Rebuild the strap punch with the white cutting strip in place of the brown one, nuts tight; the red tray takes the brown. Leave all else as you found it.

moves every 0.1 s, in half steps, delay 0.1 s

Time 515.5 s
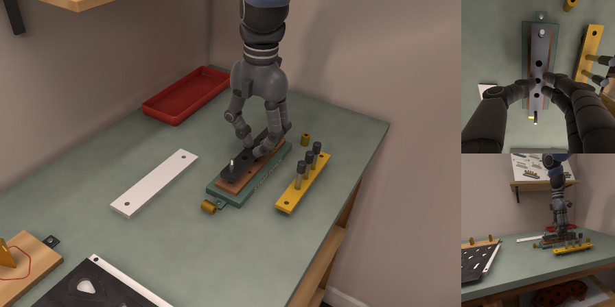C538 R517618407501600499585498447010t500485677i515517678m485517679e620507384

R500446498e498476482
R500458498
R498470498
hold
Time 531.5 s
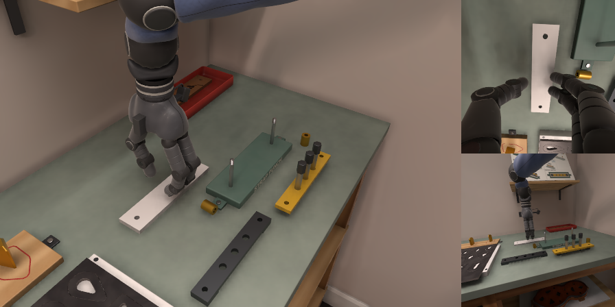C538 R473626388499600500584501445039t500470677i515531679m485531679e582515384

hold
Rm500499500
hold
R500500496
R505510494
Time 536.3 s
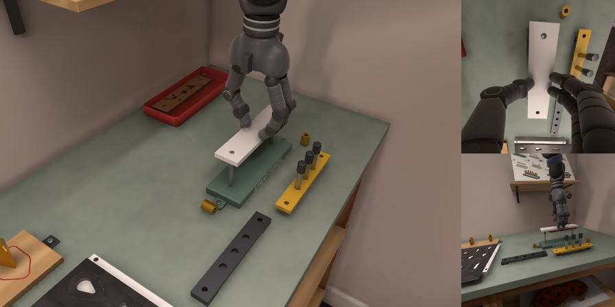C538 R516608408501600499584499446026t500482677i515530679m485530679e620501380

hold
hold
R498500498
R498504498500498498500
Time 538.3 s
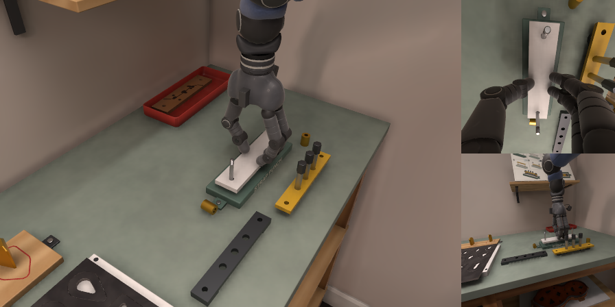C538 R516625408502600499585498447026t500482677i515530679m485530679e618509386

Rt500502496i500490497m500490497e499506506
Rt500490499i500498499m500498499
R500496496t500488501i500499500m500499500
Rt500487502
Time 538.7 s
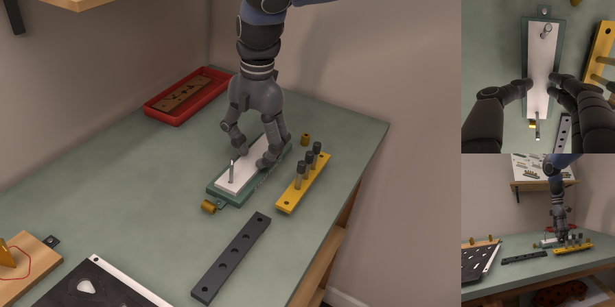C538 R516627408502600499585498447029t500478675i515529678m485529678e618510386

Rt500494501
hold
Rt500501500
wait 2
R498476498
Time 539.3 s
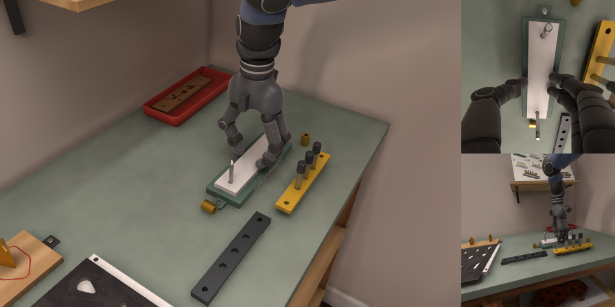C538 R516626408502600499585498447038t500469677i515529678m485529678e618510386

R498450498
R498418496
R499402492t500501500i500499500m500499500e506458468
R497408473e504456466
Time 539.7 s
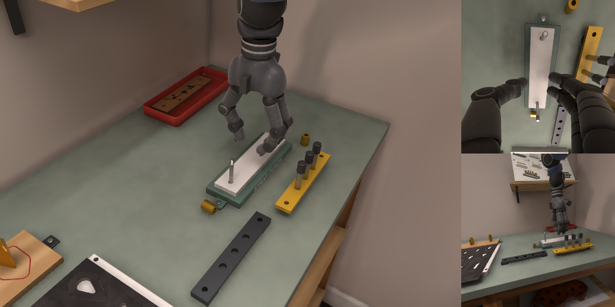C538 R516614408501600499585499447037t500469677i515529678m485529678e619506384

R494432449
R489476422t500505499i500496499m500496499
R486516406t500504500i500496500m500496500
R485538398t500508498i500493498m500493498
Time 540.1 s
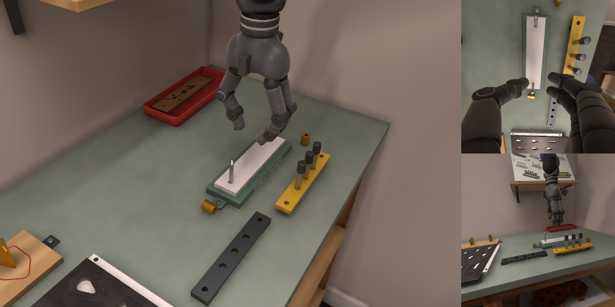C538 R514605396502600500585499447033t500472676i515527678m485527678e620499378

R484538396t500502500i500497500m500497500e489512511
R486538394t500505499i500496499m500496499e483510508
R486538394t500509497i500493498m500493498e479510508
R486538396t500502500i500499500m500499500e473512509
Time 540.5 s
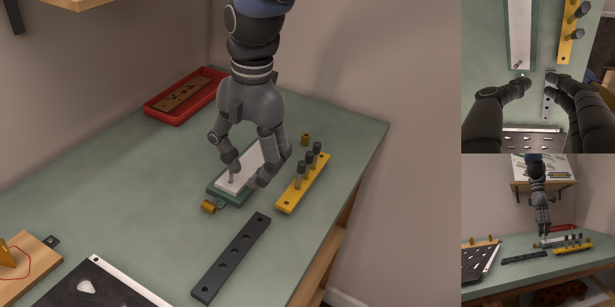C538 R511613375502600500585499447022t500477676i515522677m485522677e617500379

R483538399t500508498i500494499m500494499e467512510
R488536414t500497501i500502501m500502501e469514511
R490534428498500502500t500506499i500495499m500495499e471516511
R493530455t500495503i500503502m500503502e481516512
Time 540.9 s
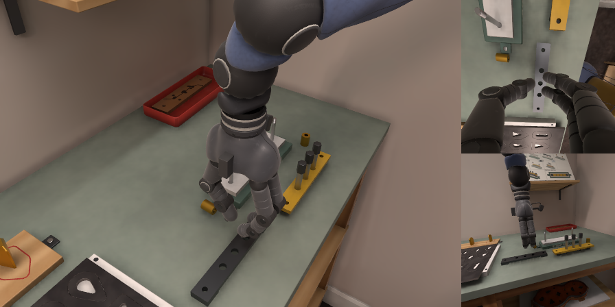C538 R509621356502600500585499447013t500482674i515518677m485518677e609501380

R497522475t500496502
R499512490
hold
hold
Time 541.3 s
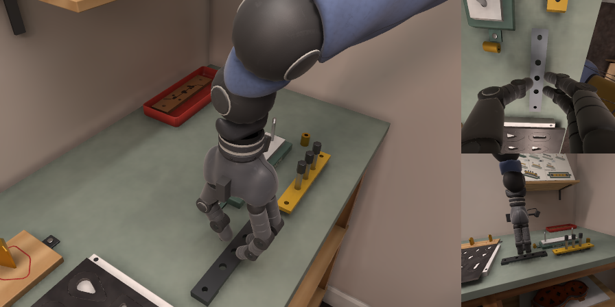C538 R508626351501600499585499447019t500479676i515520678m485520678e606503381

R498508496
R499520494
R500526496
R500522498
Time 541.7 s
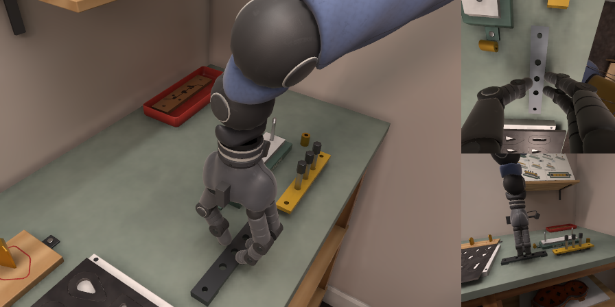C538 R508629351501600499585498447020t500478676i515520678m485520678e605504382

hold
R498502496
Rt500503501i500495500m500495500
Rt500504501i500494500m500494500
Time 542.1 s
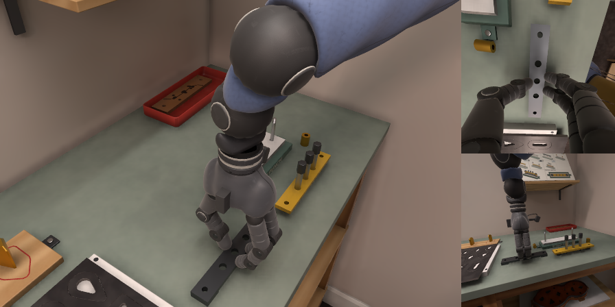C538 R508631351501600499585499447020t500479676i515520678m485520678e604506383

hold
Rt500506499i500500499m500500499
Rt500507499
Rt500507499
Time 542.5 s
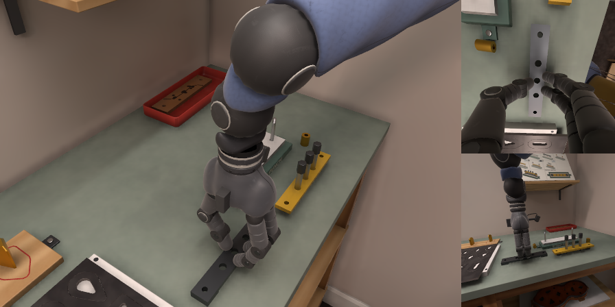C538 R508630351501600499585499447012t500482677i515517678m485517678e604506383

Rt500505500
R502502496t500505498i500496499m500496499
Rt500515492i500487495m500487495
Rt500525486i500479491m500479491
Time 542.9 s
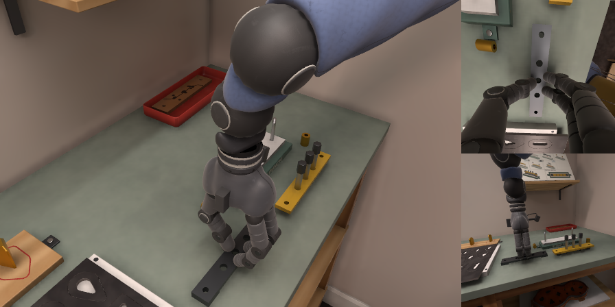C538 R508630351501600499585499447010t500486677i515518678m485518678e604506383

Rt500528484i500476490m500476490
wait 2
R500482500
R501460506
R505440531e534476486
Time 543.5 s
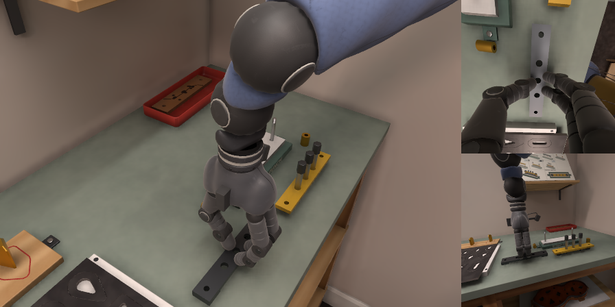C538 R508629351501600499585498447010t500486676i515518678m485518678e605506383

R510432557e544476485
R513438580e547486491
R514450590e541496497
R515460596e532498498
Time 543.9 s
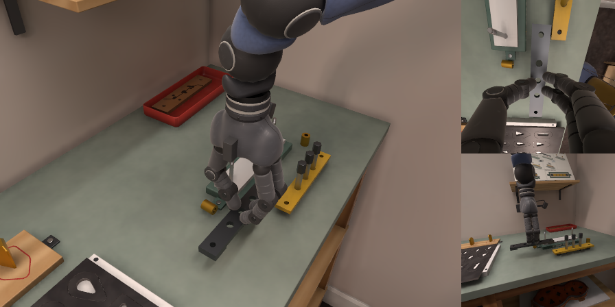C538 R510617365501600499585499447010t500486676i515518678m485518678e613501380

R514460594e527496497
R514458594e521494496
R516458594e515494496
R515458596e511494495
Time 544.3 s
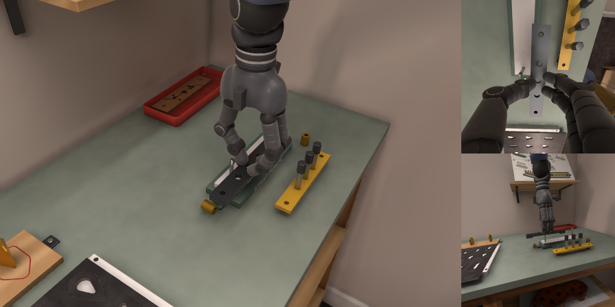C538 R513609385501600498585498447010t500486676i515518678m485518678e620500380

R514462592e504496496
R511478580e498502502
R509494561e493508505
R504510535e493512509
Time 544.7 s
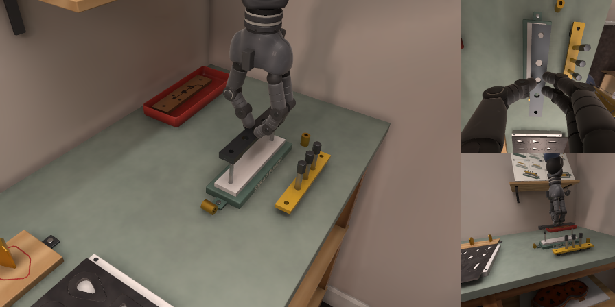C538 R516604404501600498585498447010t500486676i515518678m485518678e621499379

R503516512e495512509
R500510500
hold
hold
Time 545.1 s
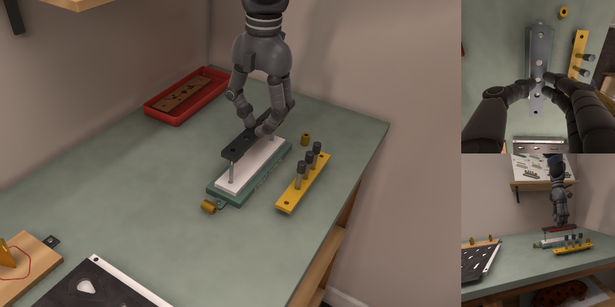C538 R517607408501600499585498447010t500486676i515518678m485518678e621501380

hold
R498500496
R498504496
R500510496
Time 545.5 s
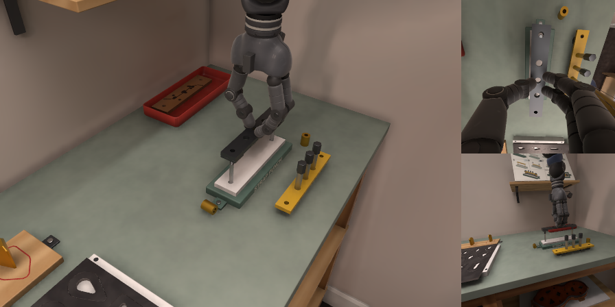C538 R517608407501600499585499447010t500486676i515518678m485518678e621501380

R500512496
R500514496
R498514496
R500508496
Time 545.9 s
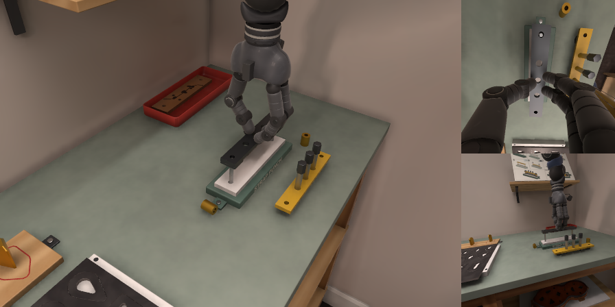C538 R517611407501600499585499447010t500486676i515518678m485518678e621503381

hold
hold
hold
R498510498
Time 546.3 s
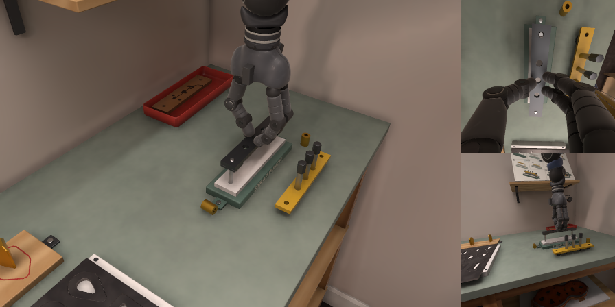C538 R517612407501600499585499447010t500486676i515518678m485518678e621504382

R498526498
R500536498
R500536498
R500530496e495516511
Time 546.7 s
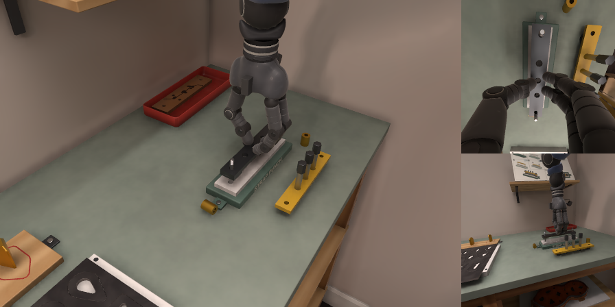C538 R517619407501600499585498447010t500486676i515518678m485518678e620507384

R500522496
R500508496t500520489i500483492m500483492
Rt500505496i500494497m500494497
Rt500494500i500502500m500502500
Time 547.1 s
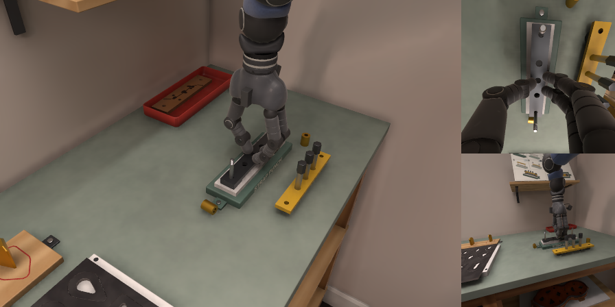C538 R517623407501600499585499447010t500485676i515517678m485517678e620509385

Rt500493500i500503500m500503500
Rt500493501m500504500
Rt500496501
Rm500501500
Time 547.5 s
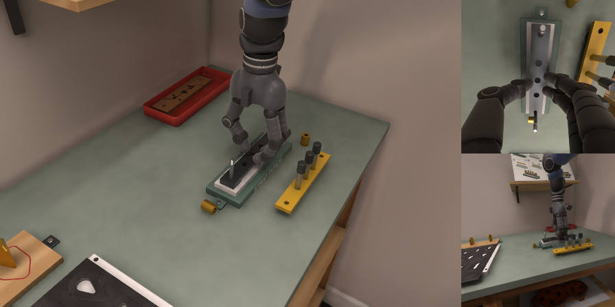C538 R517623407501600499585499447019t500478676i515520678m485520678e620509386

hold
Rt500501500
hold
R498494498
R498476498
R498452496
R499422494
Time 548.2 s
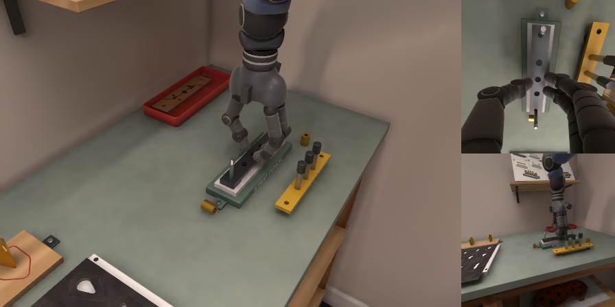C538 R517621407501600499585499447019t500479676i515520678m485520678e620508385

R495412487t500497500i500503500m500502500e497460472
R474444463
R455490437502502500500t500495500i500504500m500504500
R444530423i500504500m500504500
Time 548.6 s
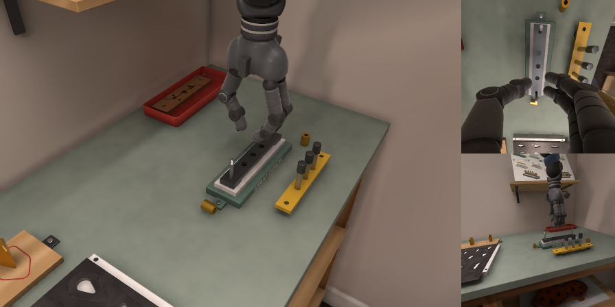C538 R513607402501600500585499447023t500476676i515522678m485522678e620501380

R444546423500504500500t500496500i500504500m500504500e452516511
R446550421500504502500t500496500i500504500m500504500
R448548422t500496500i500504500m500504500
R455542433500502502500
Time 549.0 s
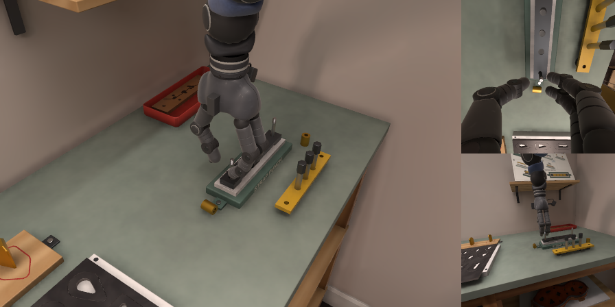C538 R502617386500600501583500445033t500472677i515527678m485526678e609503381

R466540448m500502500
R479532469
R490522483e491514509
R497510492e500506504
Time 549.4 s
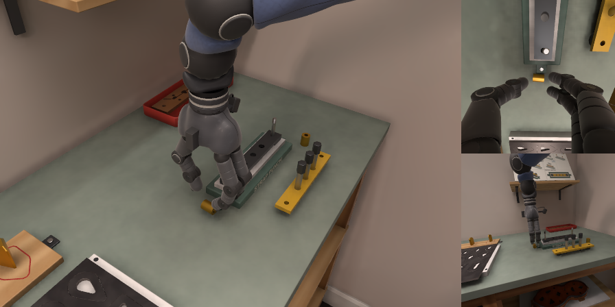C538 R495625377500600500583500444037t500470677i515529678m485529678e601507383

R500500496500500502500
hold
hold
hold
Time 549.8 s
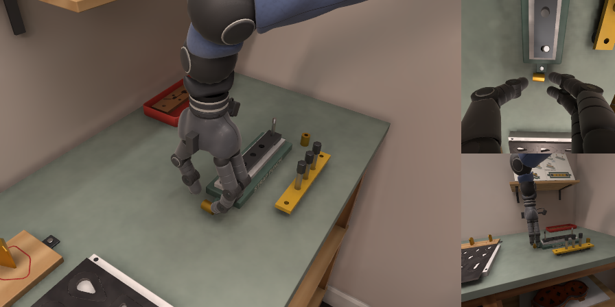C538 R495626377499600500583501444037t500470677i515529678m485529678e601507383

R500510496500500498500
R503522494498500496500
R503528494
R500524496t500504500i500496500m500496500
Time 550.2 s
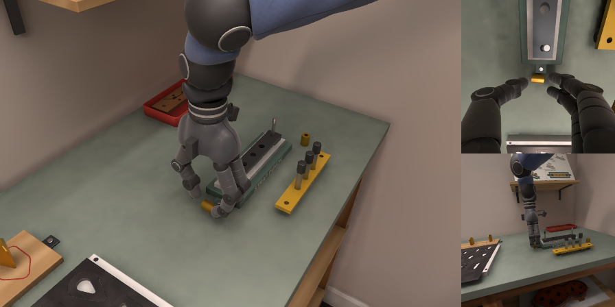C538 R496629377501600499583499444037t500470677i515529678m485529678e599508384

R500514498t500505500i500495500m500495500
R500504498t500505500
Rt500505500i500495500m500495500
Rt500505500i500495500m500495500
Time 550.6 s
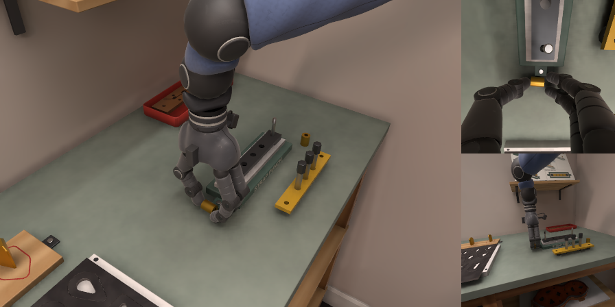C538 R496633377501600499583499444028t500474677i515525678m485524678e598511385

Rt500507498i500495499m500495499
Rt500516494i500487496m500488496
Rt500519492i500485494m500486495
Rt500513495i500487495m500491497
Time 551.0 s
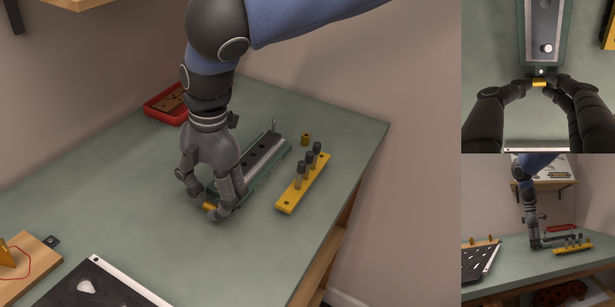C538 R496633377501600499583499444016t500481675i515522678m485517676e598511385

Rt500508497i500489496m500499500
Ri500488497m500503502
R498500496t500506499i500489497m500504502
R492500483t500505499
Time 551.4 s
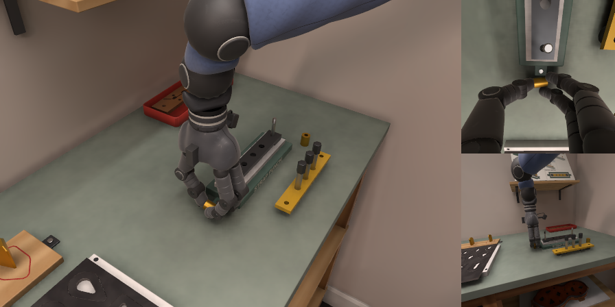C538 R496632376501600499583499444013t500483674i515523678m485513675e598511385

R486500466t500503500i500490497m500504502
R479500453t500502499i500491497m500504501
R477500451t500501500i500493498m500505501e471498493
R481500458t500500499i500494498
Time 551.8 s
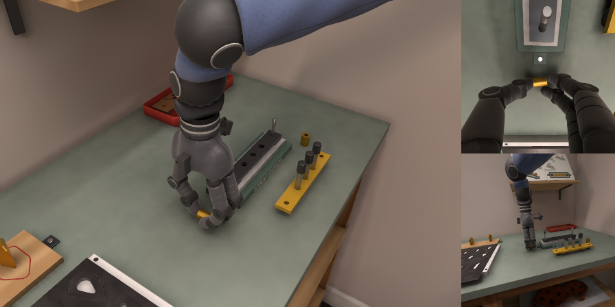C538 R492633370501600500583499444017t500481676i515523678m485516677e595510384

R485498468t500499500i500497499
R492498481t500501500i500499500m500499500
Rt500501500i500501501
Rt500500499i500503501m500500499
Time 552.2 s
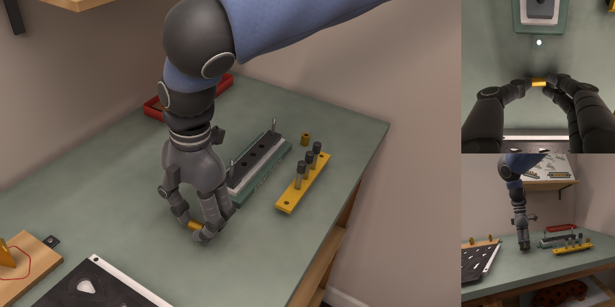C538 R490633365501600500583499444020t500478676i515522678m485519677e591509383

Rt500498499i500504500m500502500
Rt500497500i500505500m500504500
Rt500493501i500506500m500508501
Ri500503500m500508501
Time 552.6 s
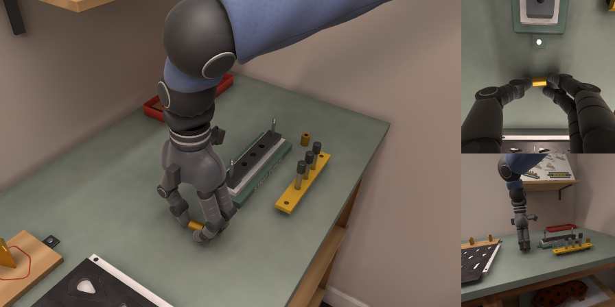C538 R490633365501600499583499444025t500476676i515526678m485521677e591510383

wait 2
Rt500499500
Rt500499500m500501500
R498494498
R498482498
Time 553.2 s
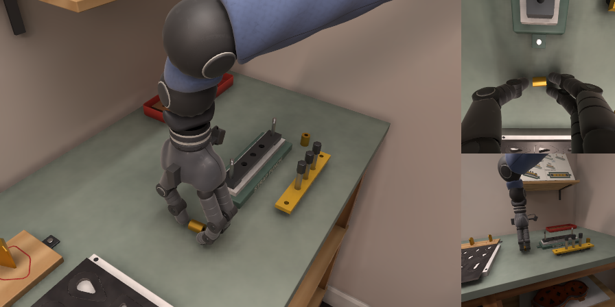C538 R490633365501600499583499444035t500471677i515529678m485528678e591510383

R500468498
R500458498
R500454496
R498462496
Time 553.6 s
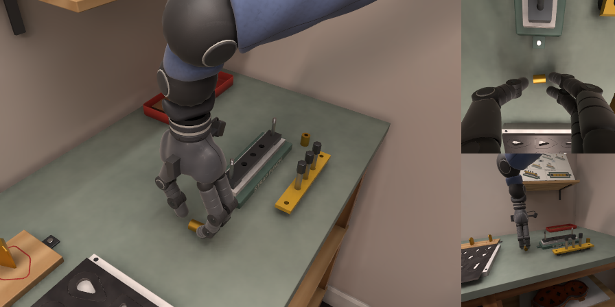C538 R490628365501600499583499444036t500470677i515529678m485528678e592507382

R500474498
R500486498
hold
hold
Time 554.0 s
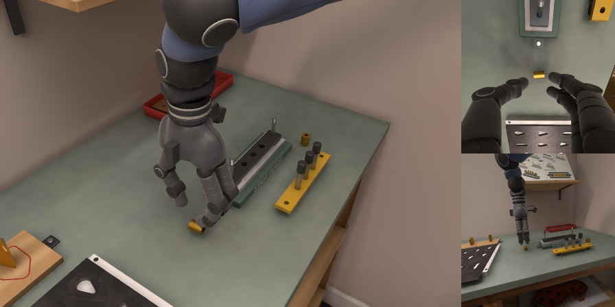C538 R490622365501600499583499444036t500470677i515529678m485528678e594505380

Rt500499500m500501500
Rt500491503i500509502m500509503
Rt500474506i500527505m500529506
Rt500451503i500549502m500543503
Rt500448497i500551498m500552497
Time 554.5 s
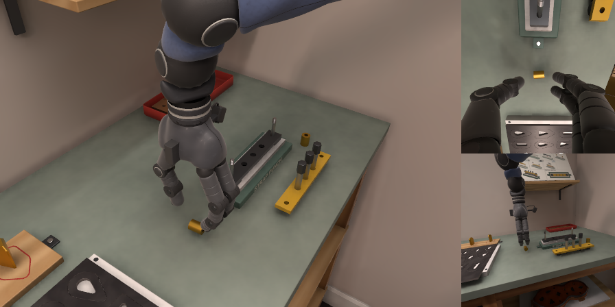C538 R490622365501600499583499444067t500455681i515544682m485544683e594505380

Rt500461494i500534496m500538495
Rt500482495i500519495
Rt500493498m500508498
hold
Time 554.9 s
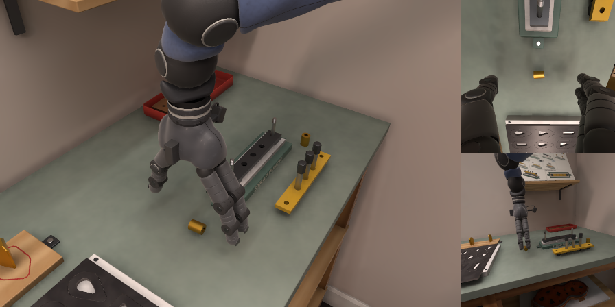C538 R490622365501600499583499444152t500410677i515587679m485589679e594505380

R500498498500498500500t500503499i500497499m500497499e498498500
R500500498500484500500t500512500i500488500m500489500e498494498
R500502496500470500500i500488500
R500502496500464500500t500511500i500488500m500489500
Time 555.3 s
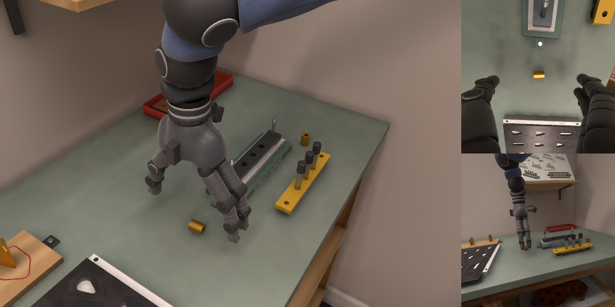C538 R490622365501600499587499450144t500416677i515581678m485583679e593504380

R500502498500462500500t500508500i500488500m500490500
R500502498500460500500t500507499i500488500m500490499
R500502496500460500500t500505499i500488500m500490499
R500502496502462502500t500506500i500488500m500490500e499494494
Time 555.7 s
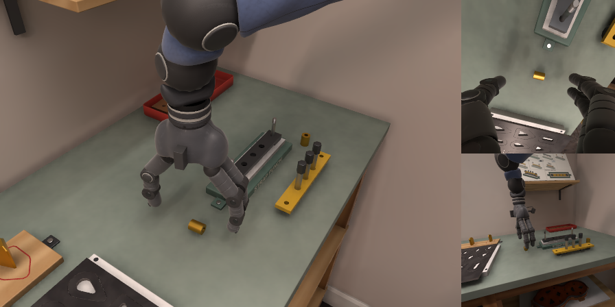C538 R490623365501600500597499477120t500426677i515567678m485570678e593503379

R500502496502462502500t500507500i500488500m500488500
R500502496500462500500t500508500i500488500m500488500
R500500498500462500500t500509500i500488500m500489500
R500502498500462500500t500509500i500488495m500488500
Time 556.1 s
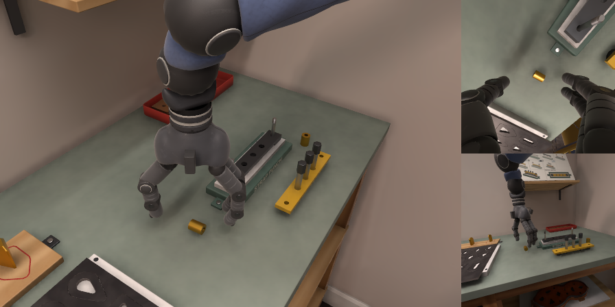C538 R490624365501600500600499505099t500434677i515553678m485557678e593501377

R500502498500462500500t500509500i500488490m500488495e497492494
R500502496500462500500t500509500i500487483m500488491
R500500496500460500500t500509500i500489486m500488484
R500502498500462500500t500510498i500490491m500488486
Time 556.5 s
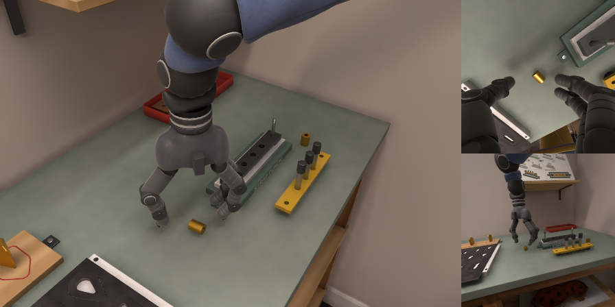C538 R490625364501600501594499533072t500445677i515536665m485542672e592499376

R500502498500462500500t500512491i500496497m500489490
R500502498500462500500t500512487i500495500m500491497
R500500496500462500500t500512484i500496500m500496499
R500500496500462500500t500511489m500497500e501494494
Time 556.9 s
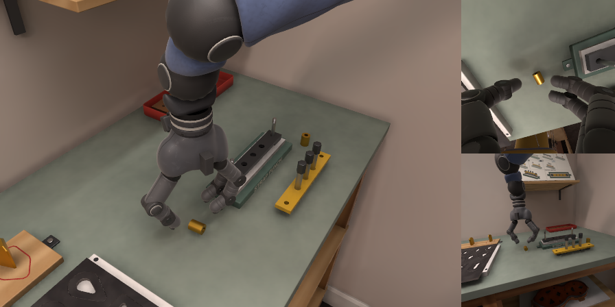C538 R490626365501600501581499558047t500460667i515529660m485529660e592498375

R500502496500462502500t500509494m500498500
R500502496502462502500t500507499
R502502498502462500500t500498504i500496499m500496499
R500502498500460500500t500494502i500499500m500499500
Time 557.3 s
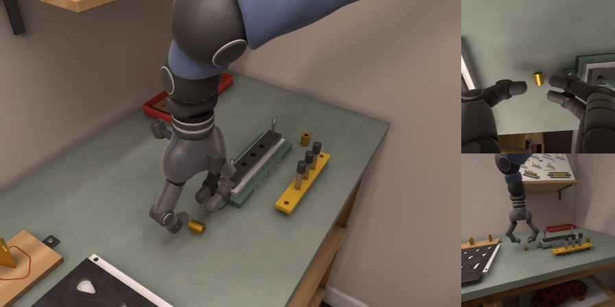C538 R491627364500600501562499578034t500470659i515527660m485527660e592496373

R500502496500464500500t500502499e499506506
R500500496500478500500m500501500
R500498498500492500500i500501500m500501500
R498498498
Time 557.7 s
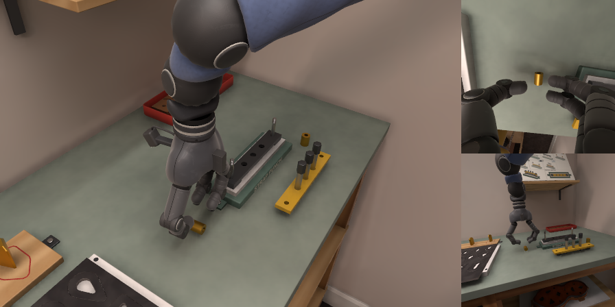C538 R491627364500600501544499590033t500471659i515526660m485526660e592496373

hold
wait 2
R502512498
R502528498
R502532498
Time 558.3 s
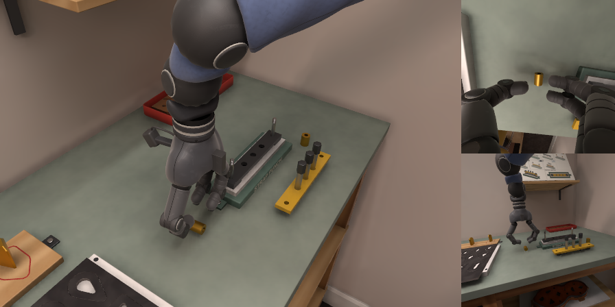C538 R491628364500600501544499590032t500472658i515526660m485526660e592497374

R500524498
R500518498
R500518498
R500518498
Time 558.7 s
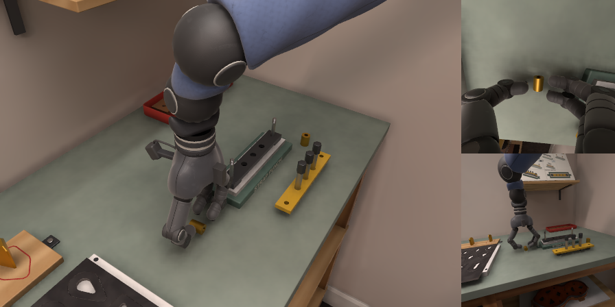C538 R491635365500600501544499590032t500472658i515526660m485526660e590500376

R500516496
R500508496
R500502498
Rt500503500i500496500m500496500
